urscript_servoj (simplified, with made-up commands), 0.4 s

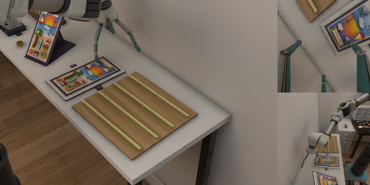R joints 64 -14 -104 49 61 -64 -49, 625 202 51, 23 1 -97, -54 84 -11, 175, tips 0 -96 200, 83 48 199, -83 48 200. Torso joints 533. Base. Camera -70 -912 925, 45 62 -65, 81 -59 0
servoj([1.1233, -0.2398, -1.8082, 0.8631, 1.0693, -1.1194, -0.8549])
rq_move(0)
set_thumb([0.000, -0.096, 0.200])
set_index([0.083, 0.048, 0.199])
set_middle([-0.083, 0.048, 0.200])
set_torso([0.533])
set_base([0.000, 0.000, 0.0000])

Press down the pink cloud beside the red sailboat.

servoj([1.1166, -0.2302, -1.8109, 0.8753, 1.0621, -1.1164, -0.8477])
set_index([0.084, 0.048, 0.200])
set_middle([-0.084, 0.048, 0.199])
